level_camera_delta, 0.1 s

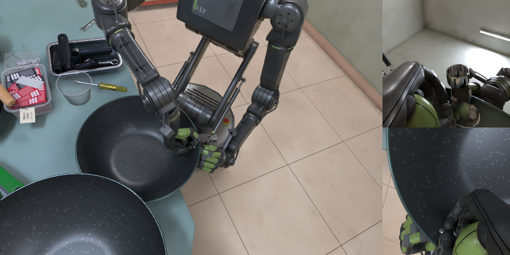R 117 669 362, 86 50 -1, -49 84 -23, 0, tips 18 35 106, 19 55 107, 6 44 67, -10 42 59, -21 41 53. L 116 667 359, -90 -43 4, -29 67 69, 0, tips 18 -37 105, 19 -57 108, 6 -44 74, -9 -41 66, -21 -40 60. Camera 750, 13 83 54, 99 -16 0

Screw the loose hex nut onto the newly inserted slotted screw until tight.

R500501500500500500499t500502498i500499500m500500500r500500500l500500500 L499500500t499496499i502505498m500500499r500500499l500500500
